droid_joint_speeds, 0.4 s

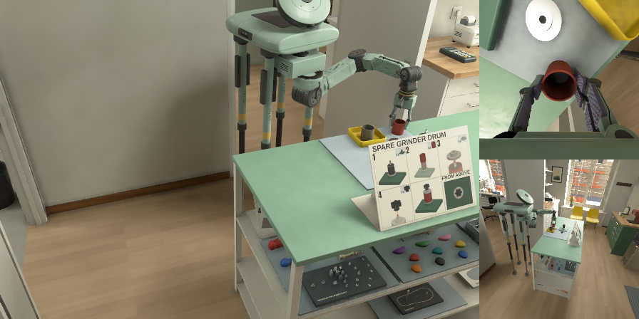R joints -99 103 76 111 -107 -98 -124, 557 295 939, 0 0 -100, -94 -34 0, 53. Torso joints 618. Base. Camera 1624 -1267 1891, -70 45 -55, 54 84 0

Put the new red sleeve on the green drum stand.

[0.03, 0.10, -0.06, -0.08, -0.11, -0.04, 0.02, 0.64, 0.001, 0.000, 0.000, 0.000]
